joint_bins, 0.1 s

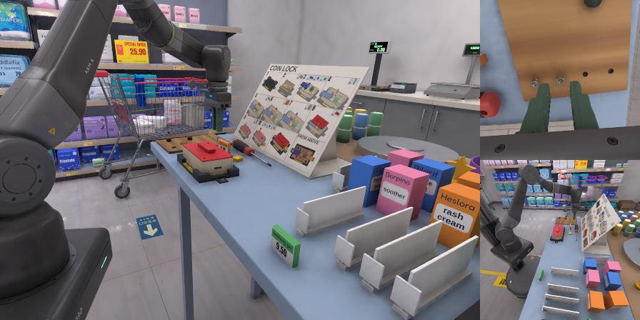R joints -59 48 58 0 74 38, 433 497 54, 0 0 -100, -35 94 0, 21. Torso joints 378. Base. Camera 370 -440 266, 14 93 -33, 99 -14 3

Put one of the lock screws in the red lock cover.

128 130 130 128 125 128 48 128 128 128 128
